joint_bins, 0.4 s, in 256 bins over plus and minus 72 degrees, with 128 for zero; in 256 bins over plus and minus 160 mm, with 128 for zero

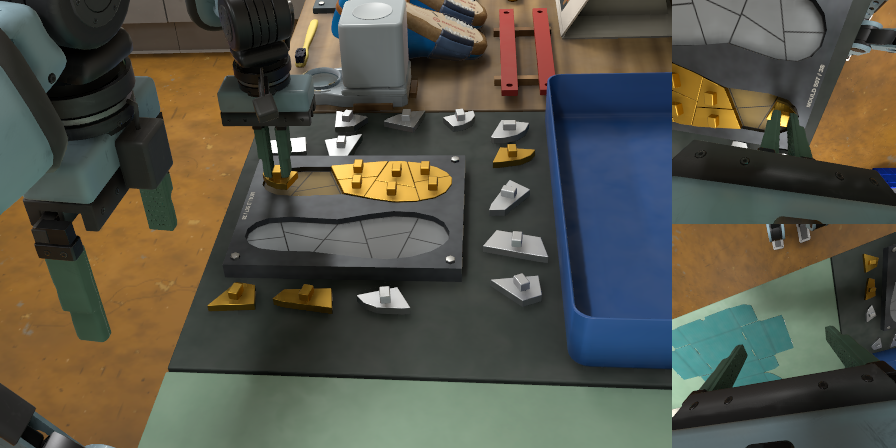R joints 146 36 -82 108 -63 105 -103, 424 -145 299, 0 0 -100, 0 100 0, 110. L joints 135 81 -112 135 86 -83 149, 357 351 51, 0 0 -100, -100 -10 0, 11. Torso joints 359. Base. Camera 715 -589 695, -23 77 -60, 97 23 -9

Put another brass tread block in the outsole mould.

128 128 128 128 128 128 128 255 126 128 127 128 126 130 129 0 128 128 128 128
